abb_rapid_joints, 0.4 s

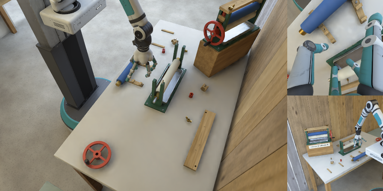R joints 6 37 112 -1 31 -5, 547 -49 138, 1 -1 -100, 100 0 1, 68, tips 0 -42 146, 110 -36 131, 25 34 147, -25 33 146, -111 -36 131. Torso joints 790. Base. Camera 890 -725 928, -27 53 -80, 89 45 0
MoveAbsJ [5.6,36.9,111.9,-0.6,30.8,-5.2], vmax, fine, tool0;
g_MoveTo 68.1;
Set_thumb [0.0,-42.3,146.4];
Set_index [110.3,-36.1,131.5];
Set_middle [24.9,34.2,146.5];
Set_ring [-24.6,33.5,146.2];
Set_little [-111.4,-36.1,130.5];
Set_torso [790.1];
Set_base [0.0,0.0,0.0];

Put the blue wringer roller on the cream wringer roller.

MoveAbsJ [3.8,32.6,127.7,-0.5,20.0,-3.4], vmax, fine, tool0;
g_MoveTo 67.9;
Set_thumb [0.0,-42.4,146.4];
Set_index [113.4,-36.9,128.9];
Set_middle [24.7,34.0,146.4];
Set_ring [-24.9,33.6,146.3];
Set_little [-113.4,-36.7,128.7];
Set_base [0.0,0.1,0.0];
